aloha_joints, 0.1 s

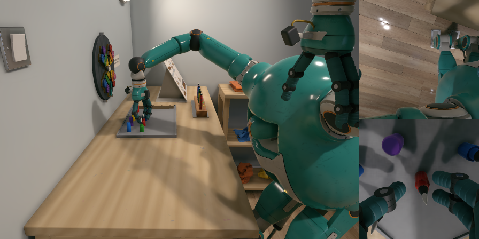R joints -28 126 43 94 -67 73 -25, 475 -432 49, -5 -4 -100, -68 -73 6, 29, tips 0 -24 146, 12 22 147, -12 22 147. L joints 170 105 -82 130 -34 116 -17, 242 285 309, 0 0 -100, 0 -100 0, 126, tips 0 75 145, 12 -74 147, -12 -74 147. Torso joints 359. Base. Camera 580 645 441, -23 -91 -35, -97 25 0
[2.968, 1.838, -1.427, 2.275, -0.600, 2.023, -0.296, 1.00, 0.000, 0.075, 0.145, 0.012, -0.074, 0.147, -0.012, -0.074, 0.147, -0.482, 2.199, 0.750, 1.640, -1.165, 1.276, -0.443, 0.23, 0.000, -0.024, 0.146, 0.012, 0.022, 0.147, -0.012, 0.022, 0.147, 0.359, 0.000, 0.000, 0.000]

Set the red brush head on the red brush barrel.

[2.968, 1.838, -1.427, 2.275, -0.599, 2.023, -0.296, 1.00, 0.000, 0.075, 0.145, 0.012, -0.074, 0.147, -0.012, -0.074, 0.147, -0.492, 2.203, 0.745, 1.641, -1.166, 1.259, -0.443, 0.23, 0.000, -0.024, 0.146, 0.012, 0.022, 0.147, -0.012, 0.023, 0.147, 0.359, 0.000, 0.000, 0.000]
